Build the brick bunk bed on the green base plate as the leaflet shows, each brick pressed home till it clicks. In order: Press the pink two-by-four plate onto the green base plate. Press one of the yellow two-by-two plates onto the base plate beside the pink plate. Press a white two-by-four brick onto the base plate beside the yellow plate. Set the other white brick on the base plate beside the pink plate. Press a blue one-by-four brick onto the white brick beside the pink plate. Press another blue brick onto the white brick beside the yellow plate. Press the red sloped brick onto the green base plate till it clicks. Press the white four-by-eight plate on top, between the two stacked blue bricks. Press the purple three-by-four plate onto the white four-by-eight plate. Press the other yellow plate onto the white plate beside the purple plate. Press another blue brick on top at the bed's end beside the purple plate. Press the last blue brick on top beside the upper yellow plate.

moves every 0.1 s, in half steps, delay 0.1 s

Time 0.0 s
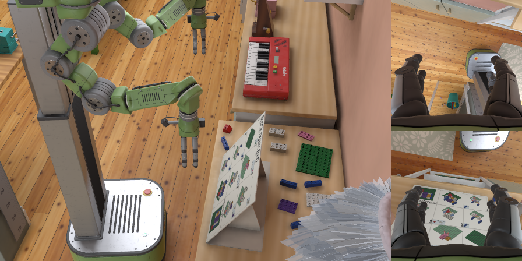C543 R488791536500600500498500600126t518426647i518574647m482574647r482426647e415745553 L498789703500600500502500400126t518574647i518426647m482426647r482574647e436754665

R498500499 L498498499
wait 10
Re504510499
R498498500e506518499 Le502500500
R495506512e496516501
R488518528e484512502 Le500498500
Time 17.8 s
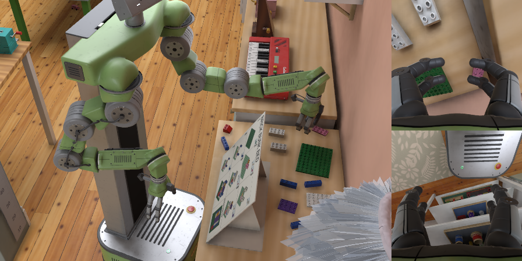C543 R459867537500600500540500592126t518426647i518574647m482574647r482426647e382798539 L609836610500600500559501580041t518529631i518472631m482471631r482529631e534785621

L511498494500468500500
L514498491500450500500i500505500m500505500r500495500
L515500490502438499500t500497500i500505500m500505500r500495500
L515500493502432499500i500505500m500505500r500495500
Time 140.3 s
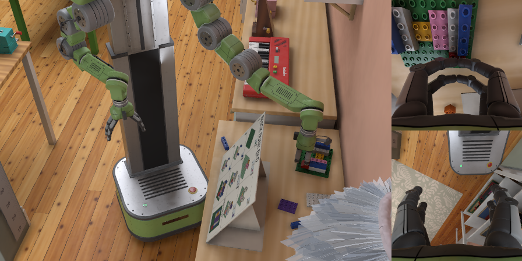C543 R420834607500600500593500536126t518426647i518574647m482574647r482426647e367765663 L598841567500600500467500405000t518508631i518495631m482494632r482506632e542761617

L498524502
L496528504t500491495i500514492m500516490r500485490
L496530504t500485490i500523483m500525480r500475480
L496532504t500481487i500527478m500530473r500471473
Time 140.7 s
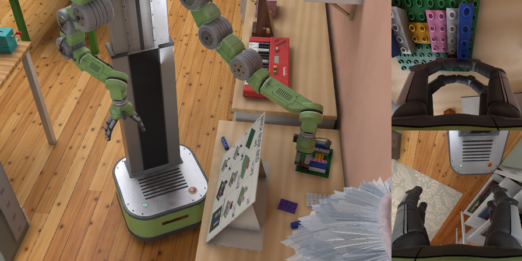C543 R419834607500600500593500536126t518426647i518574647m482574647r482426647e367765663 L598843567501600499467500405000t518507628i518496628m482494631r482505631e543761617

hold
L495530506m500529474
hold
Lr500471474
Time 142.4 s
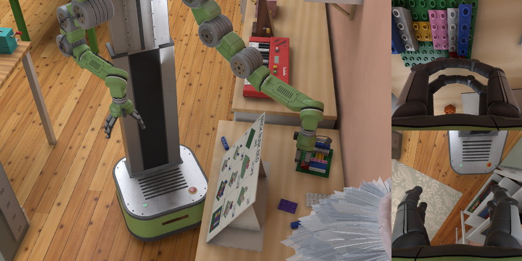C543 R420828607500600500593500536126t518426647i518574647m482574647r482426647e367759663 L598837567500600500467500405000t518506629i518496629m482495630r482505631e542756617

R498448502e500456500 L498446502e498458502
R498454502e500458500 L498454502e500456500
R500460502e500460500 L500460502e502456498
R500460500e502458500 L500458502t499484488i500525479m500526477r500473477e500458500
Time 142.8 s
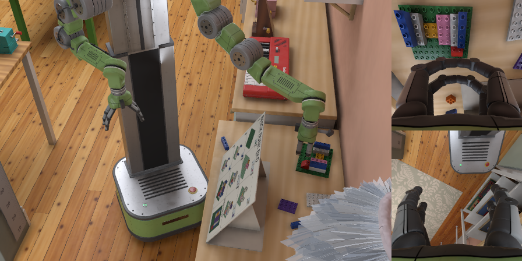C543 R420816607500600500593500536126t518426647i518574647m482574647r482426647e367750663 L598826567500600500467500405000t519506629i518496629m482495630r482505631e542746618

R500458500e502456500 L498456502t499488490i500520484m500521482r500478482e500458500
R498458502e500456500 L498456502t500493493i500515489m500516487r500484487e500456500
R498456502e498458500 L498454502t500497496i500509494m500510492r500490492e500456500
R498458502e500458500 L498456502t500501499i500502498m500503497r500497497e500456500
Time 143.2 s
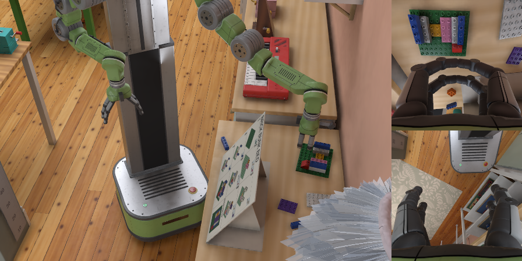C543 R420808607500600500593500536126t518426647i518574647m482574647r482426647e367740663 L598817567500600500467500405000t518507629i518497629m482495630r482505630e542737618

R498466502e502460500 L498464500t500502501i500498500m500500499r500500499e502456498
R498478502e502466500 L498476500t500502500m500500499e502464496
R500490500 Le502482500
Lt500497498i500505497m500506496r500494496
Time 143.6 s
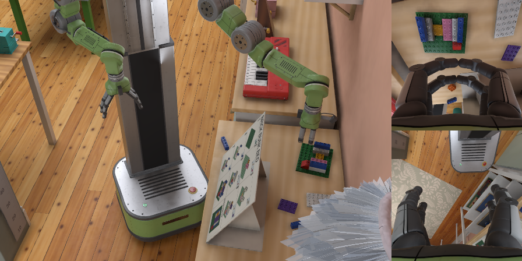C543 R420803607500600500593500536126t518426647i518574647m482574647r482426647e367734663 L597812567500600500467500405000t518510629i518495629m482493630r482506630e542729617

Lt500488493i500516488m500516487r500484487
Lt500482487i500524479m500525477r500476477
Lt500485488i500522481m500523479r500477479
L500496504500498500500t500489491i500519484m500519484r500481484
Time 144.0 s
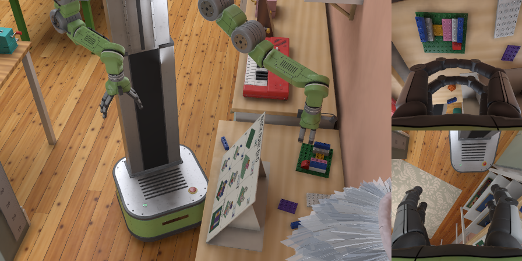C543 R420803607500600500593500536126t518426647i518574647m482574647r482426647e367734663 L598812567500600500467500405000t518507628i518497628m482495627r482505628e542730617

L505496515500486500500t500498497i500508493m500508493r500492493
L509496529500470500500t500517504i500484504m500484504r500516503
L512498541500452500500t500531506i500465506m500466506r500534506
L517496548500438500500t500530506i500464507m500465507r500535507
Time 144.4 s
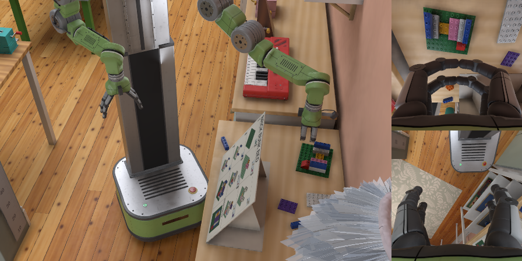C543 R420803607500600500593500536126t518426647i518574647m482574647r482426647e367734663 L600812573500600500489500401019t518521631i518486630m482484630r482516630e542732621

L517498550500432500500t501518503i500475504m500476504r500524504
L518498546500432498500t501505501i500490501m500491501r500509501
R498500502 L514498542502432500500i500498500m500499500r500501500
L512498539502432500500t500498500i500501500m500502500r500498500
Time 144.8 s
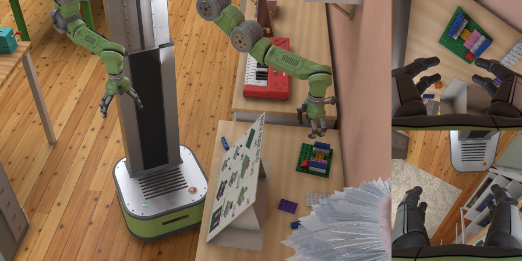C543 R420803607500600500593500536126t518426647i518574647m482574647r482426647e367734663 L604812584500600500546501411060t519538634i518462634m482461634r482539634e542735626

L514498540500434500500
L512498537500434500500t500498500i500502500m500502500r500498500
L512498537500432500500m500502500r500498500
L512498537502432500500
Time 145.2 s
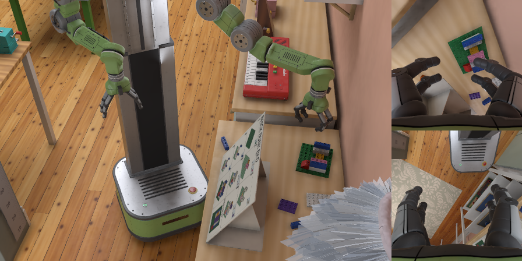C543 R420803607500600500593500536126t518426647i518574647m482574647r482426647e367734663 L607812591500600500580500440056t519536634i518463634m482463634r482537634e542737630

L512500537502432500500i500501500
L513500535500432498500i500501500m500501500r500499500
L511500535500432498500t500499500m500501500
L511500535500432500500i500501500m500502500r500498500
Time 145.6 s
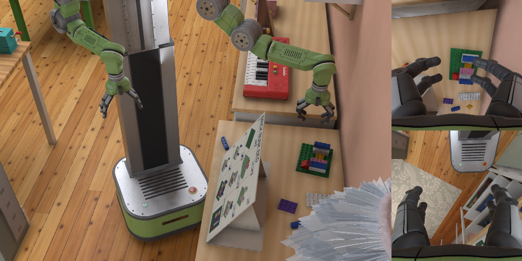C543 R420803607500600500593500536126t518426647i518574647m482574647r482426647e367734663 L610812600500600500600500495055t519535634i518464634m482464634r482536634e542738634

L511498535500432500500
L513498535502432500500m500501500
L513500535502432500500
L513500535500434500500
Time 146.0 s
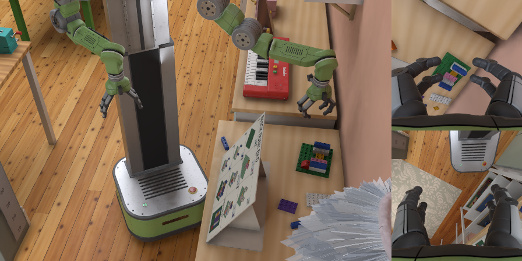C543 R420803607500600500593500536126t518426647i518574647m482574647r482426647e367734663 L613812607499600500589500545054t519535634i518465634m482465634r482534634e544739637

L512500537500434500500
L512500539500432500500
L514502540500432498500
L514502542502432498500
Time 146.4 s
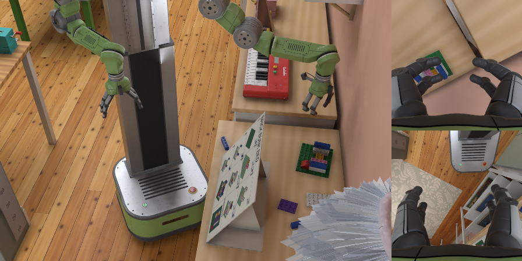C543 R420803607500600500593500536126t518426647i518574647m482574647r482426647e367734663 L616813615499600500560500580054t519535634i518465634m482465634r482534634e545740641

L516502544502432500500
L516504546500434500500
L516508546500438500500
L514510542500446500500
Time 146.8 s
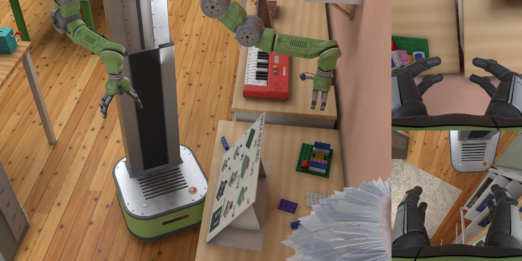C543 R420803607500600500593500536126t518426647i518574647m482574647r482426647e367734663 L621815626499600500509500600054t519535634i518465634m482465634r482534634e547740644

L509516531500464498500
L504518518500482498500
L501510508
hold
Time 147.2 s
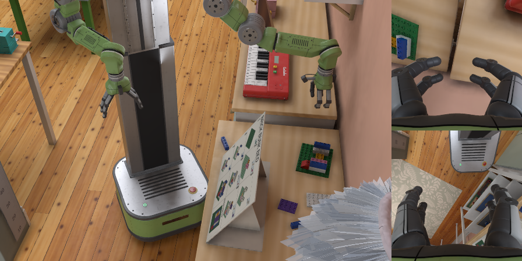C543 R420802607500600500593500536126t518426647i518574647m482574647r482426647e367734663 L622818629500600500496500600054t519535634i518465634m482465634r482534634e548739646

hold
hold
hold
B501500500
B508496497
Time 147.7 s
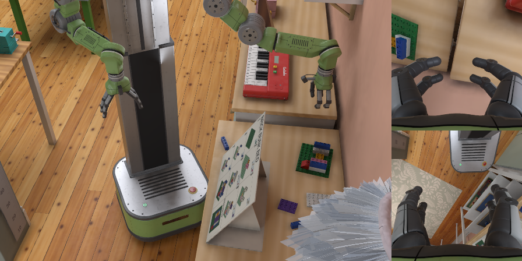C543 R420803607500600500593500536126t518426647i518574647m482574647r482426647e367734663 L622818629500600500497500600054t519535634i518465634m482465634r482534634e548740646

B520490492
B533483487
B542478483
B547476481
